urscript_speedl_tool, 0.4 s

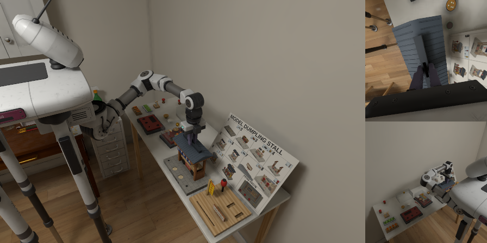R 54 658 795, -1 100 0, 87 1 49, 15. Base. Camera 862, 1 56 83, 100 -1 0

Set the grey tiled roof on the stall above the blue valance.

speedl(in_tool([0.000, 0.000, 0.003, -0.01, -0.01, 0.00]), a=5)
rq_move(180)
set_base([0.000, 0.000, 0.000])
